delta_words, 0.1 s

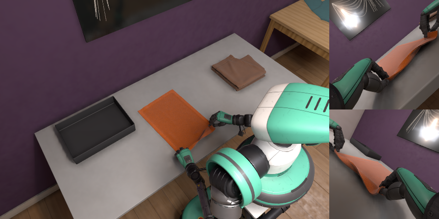R 277 1250 818, -56 82 10, -76 -56 31, 0, tips 16 40 125, 22 52 126, 3 46 125, -13 48 121, -27 49 109. L 99 1251 626, -20 83 52, 30 56 -77, 0, tips 16 -38 124, 22 -51 126, 6 -51 126, -13 -47 122, -28 -49 109. Base. Camera 1279, 0 80 60, 100 0 0

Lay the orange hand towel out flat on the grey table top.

R left 2 up 2t499495499i499508499m500517502r500514501l498515501 L left 1 up 2 away 2t500503499i499491499m498487500r500484500l499483500 B500500500
